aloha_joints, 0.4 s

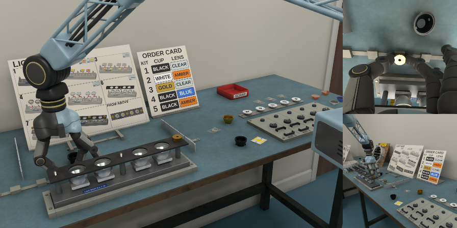R joints -58 62 -5 66 6 52 133, 547 702 830, 0 1 -100, 16 -99 -1, 20, tips 0 -23 175, 30 97 176, 0 21 177, -30 94 176. Torso joints 523. Base. Camera -289 663 1308, 88 -28 -39, -32 -95 -4
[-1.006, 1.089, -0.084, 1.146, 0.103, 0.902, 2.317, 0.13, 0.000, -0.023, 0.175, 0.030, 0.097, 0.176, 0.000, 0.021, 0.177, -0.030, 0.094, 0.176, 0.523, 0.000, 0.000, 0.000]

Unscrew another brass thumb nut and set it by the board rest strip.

[-1.006, 1.091, -0.084, 1.147, 0.103, 0.902, 2.317, 0.16, 0.000, -0.025, 0.176, 0.030, 0.098, 0.176, 0.000, 0.022, 0.178, -0.030, 0.094, 0.176, 0.523, 0.000, 0.000, 0.000]
